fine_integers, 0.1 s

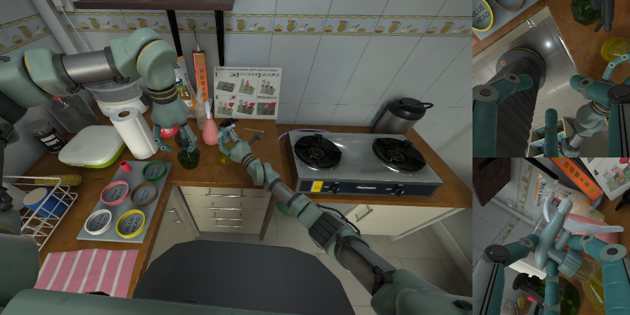R 670 103 158, 74 67 9, 8 3 -100, 34, tips 0 -26 151, 26 17 148, -15 11 147. L 472 202 298, 0 -1 -100, 100 4 0, 54, tips 0 35 146, 30 -17 147, -30 -17 147. Base. Head 5 49. Camera 105 8 672, 65 5 -75, 8 -100 0
67007,10263,15830,-14033,5971,-6976,3447,0,-2634,15070,2576,1722,14751,-1490,1076,14699,47164,20198,29820,21692,22642,-38,5391,0,3524,14638,3022,-1749,14688,-3008,-1733,14665,0,0,0,800,8503

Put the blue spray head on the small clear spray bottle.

66945,10095,15730,-14038,5972,-6982,1905,0,-2152,14955,2291,1468,14651,-1246,687,14605,47160,20230,29817,21685,22641,-47,5437,0,3527,14636,3025,-1762,14682,-2993,-1782,14661,11,-6,-1,795,8503
